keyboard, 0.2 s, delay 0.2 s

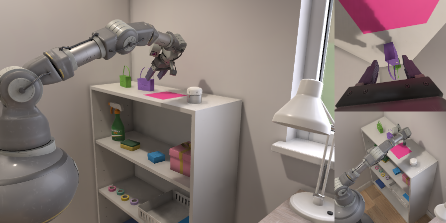R -65 164 1383, -48 71 52, -73 0 -68, 66. Camera 1288, 0 24 97, 100 0 0

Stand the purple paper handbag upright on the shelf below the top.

> a6 f10 w7 x12
